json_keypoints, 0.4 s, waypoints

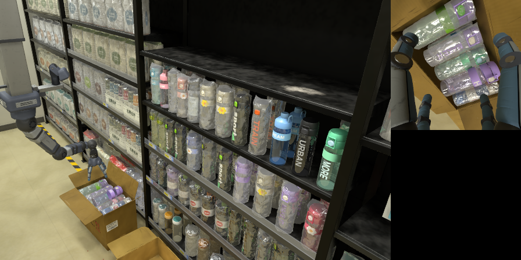R 424 101 471, 4 -2 -100, 33 -95 3, 150, tips 0 -86 147, 86 0 147, 0 86 147, -86 0 147. Base. Camera -430 -1807 1768, 64 64 -42, 72 -70 2
{"arm": {"points": [419.1, 103.8, 591.3, 396.1, 181.8, 468.8, 451.4, 21.1, 474.1], "thumb": [0.0, -85.8, 146.7], "index": [85.6, 0.0, 146.7], "middle": [0.0, 85.6, 146.7], "ring": [-85.6, 0.0, 146.7]}, "base": [0.0, 0.0, 0.000]}

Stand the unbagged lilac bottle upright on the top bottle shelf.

{"arm": {"points": [418.2, 104.7, 591.3, 395.1, 182.9, 468.9, 450.5, 22.2, 473.9]}, "base": [64.3, -30.8, 0.028]}
